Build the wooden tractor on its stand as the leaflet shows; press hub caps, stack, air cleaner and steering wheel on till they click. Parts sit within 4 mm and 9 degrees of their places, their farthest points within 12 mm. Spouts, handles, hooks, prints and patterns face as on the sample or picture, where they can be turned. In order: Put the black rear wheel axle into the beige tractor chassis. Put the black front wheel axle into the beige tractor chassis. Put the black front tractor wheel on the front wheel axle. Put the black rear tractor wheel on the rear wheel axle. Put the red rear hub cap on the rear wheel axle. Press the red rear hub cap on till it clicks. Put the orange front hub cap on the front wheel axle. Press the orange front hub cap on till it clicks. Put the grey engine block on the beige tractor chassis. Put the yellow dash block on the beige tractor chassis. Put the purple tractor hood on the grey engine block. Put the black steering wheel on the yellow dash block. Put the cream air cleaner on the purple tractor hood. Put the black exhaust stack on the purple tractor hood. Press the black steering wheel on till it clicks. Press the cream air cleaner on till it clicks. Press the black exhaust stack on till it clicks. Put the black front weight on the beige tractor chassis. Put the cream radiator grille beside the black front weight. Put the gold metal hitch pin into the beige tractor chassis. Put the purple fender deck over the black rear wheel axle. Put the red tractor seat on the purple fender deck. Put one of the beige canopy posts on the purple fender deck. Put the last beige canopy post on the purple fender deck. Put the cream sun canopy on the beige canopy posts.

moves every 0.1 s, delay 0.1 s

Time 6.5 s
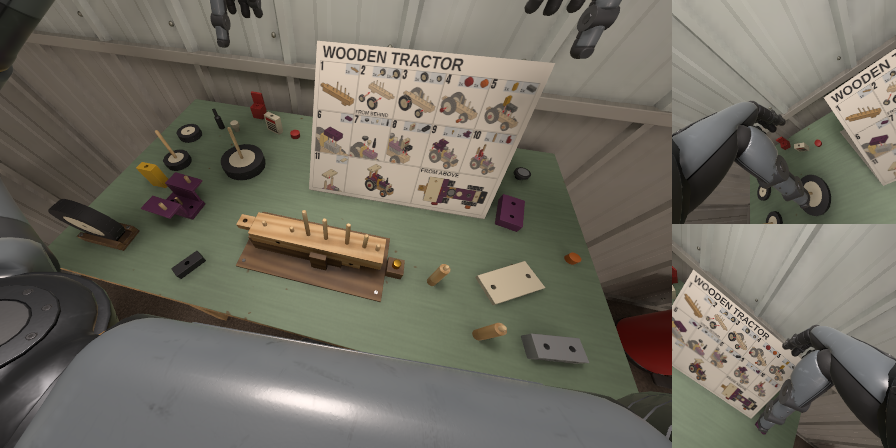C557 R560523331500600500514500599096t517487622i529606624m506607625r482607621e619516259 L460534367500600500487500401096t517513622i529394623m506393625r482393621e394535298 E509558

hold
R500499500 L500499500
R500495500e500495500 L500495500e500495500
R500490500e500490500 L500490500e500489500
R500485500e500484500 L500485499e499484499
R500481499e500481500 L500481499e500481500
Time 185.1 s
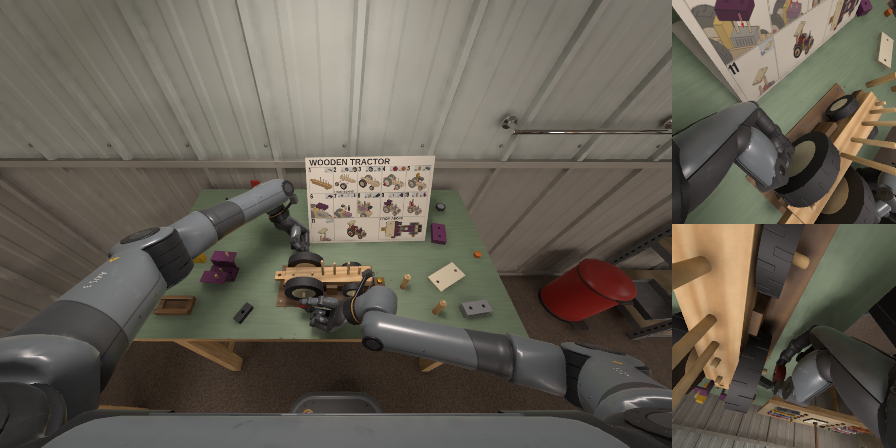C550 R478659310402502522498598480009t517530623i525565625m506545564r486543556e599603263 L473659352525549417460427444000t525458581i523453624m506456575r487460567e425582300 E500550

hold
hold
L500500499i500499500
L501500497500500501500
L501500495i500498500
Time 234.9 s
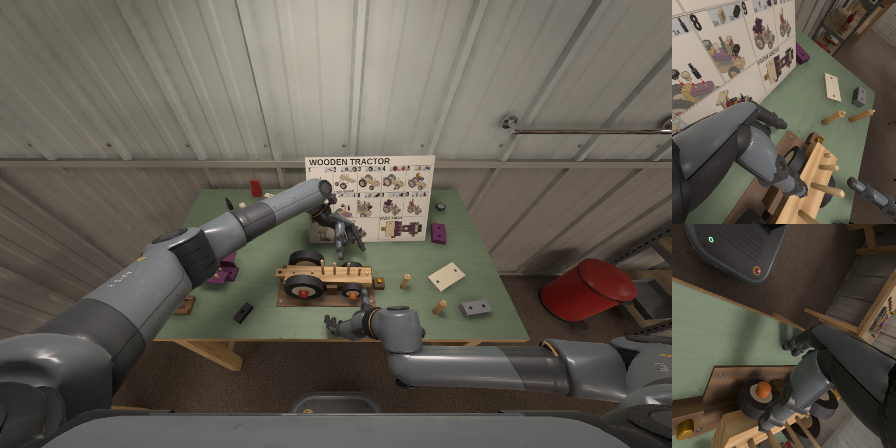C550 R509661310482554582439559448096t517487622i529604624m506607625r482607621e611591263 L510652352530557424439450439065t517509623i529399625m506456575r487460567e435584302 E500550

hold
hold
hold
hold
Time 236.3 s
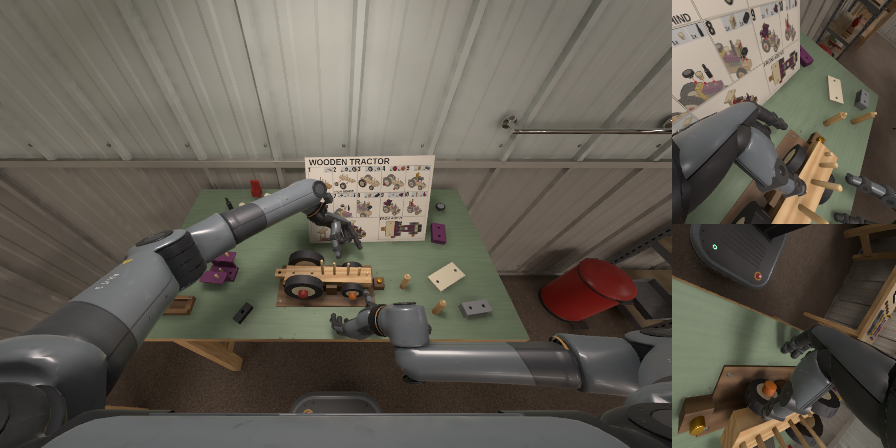C550 R513660310480558579441557443079t517501624i528595626m506599625r483598621e613587264 L506650352534559427443451434051t517499624i528406626m506456575r487460567e430584300 E500550

R544491503487490495500i499493499m500489500r501488500 L465476499505483502500t500494500i499507499e443486481
R547490504486489494500t500507500i499490500m500488500r501488500 L464475498505482502500t500495500i500504500e446482478
R548491504486490494500t500504500i500501500m500501500r500497500 L465475498505483502500t500492500i500504501m500500499r500500499
R548491504486490494500t500501500i500500499m500499500r500499500 L466476498504483503500t500499500i500502500m500501500
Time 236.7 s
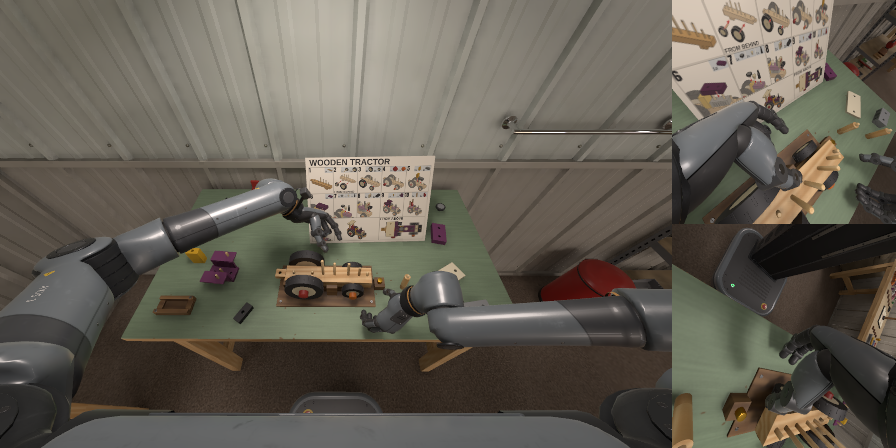C550 R533657311474573564455549425058t517510624i527584625m506585625r484583621e620562271 L492640352548566442463455418038t517489623i527414625m506456575r487460567e407579292 E500550

R547491504486490493500t500502500i500497500m500495500r500498500 L466476498504483503500t500501500i500504500m500500501
R547491503486489492500i500496500m500495500 L466477499504482503500
R548491503486489492500t500501500i500499500m500500499 L465480499504482504500t500499500m500499500
R547491503486489492500t500508499i500495499m500499499 L466485498504482504500t500490499i499509499m500500497r500500498
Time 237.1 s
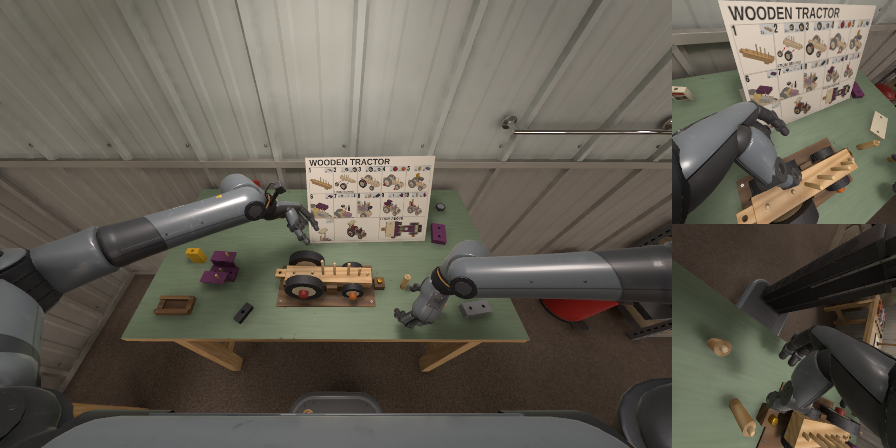C550 R553654312474586544472537412054t517512624i527583625m506583625r484582621e621544273 L478630352558572461489460409035t517488624i527417625m506456575r487460566e391571281 E500550

R546494503487489491500t499500500i500499500m500498500 L466492498503482504500t500499500i500502500m500500499r500500501
R547497503487489490500t500503500i500498500 L466498499503482505500t500503500i500499500m500500501
R547501504488489489500t500497500 L466503500503482505500
R546505504489489489500 L466508500502482505500
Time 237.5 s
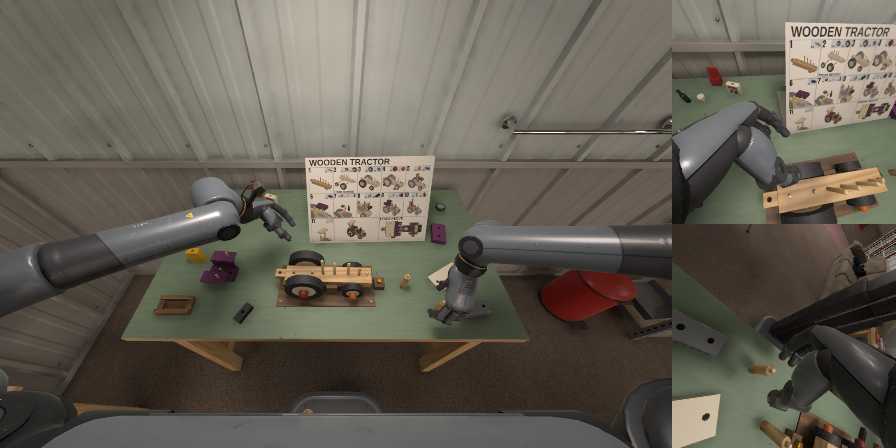C550 R573652313480595524490523403049t517515624i527581625m506582625r484581621e620541273 L463627352560578482516466407032t517487623i527420625m506456575r487460567e382565270 E500550

R546509503489489489500t500497500 L466510499502482505500e491495482
R546512502489490488500 L466510499502482506500
R541514502491491489500e491509516 L466511499502482506500
R535514502493492490500 L466511500501482506500
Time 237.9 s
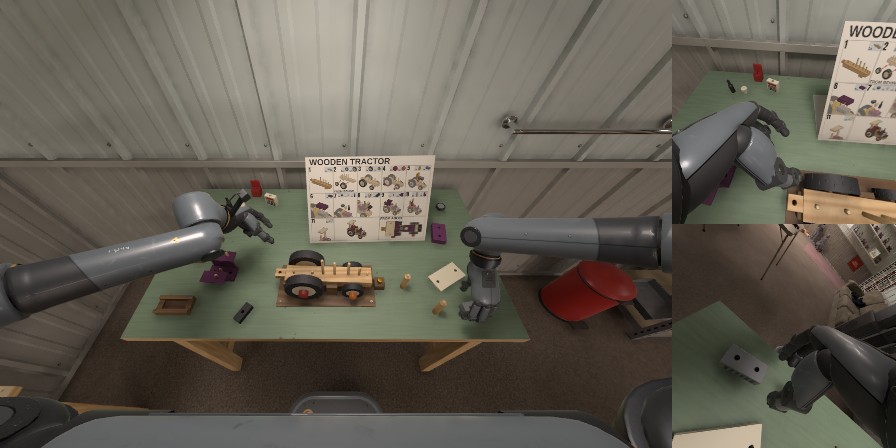C550 R593656314493599507508508401052t517513623i527581625m506581625r484581621e618544277 L448631352556583500543471414034t517488623i527419625m506456575r487460567e378562262 E500550

R525510502495493493500 L466511500501482506500
R516506500497496495500 L467510500501482506500
R508503500499498497500 L467510499500482506500
L467511499499482506500
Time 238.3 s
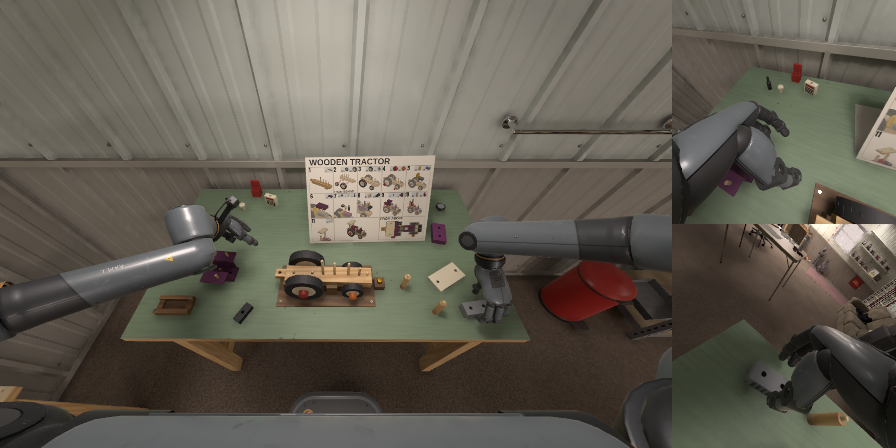C550 R603660314501600501516501401052t517513623i527581625m506581625r484581621e615547282 L433636353546587515566477429034t517488623i527419625m506456575r487460567e376563256 E500550

L467511500499482506500
L467511501499482506500e501503501
L467511501499482506500
L467510501498482506500
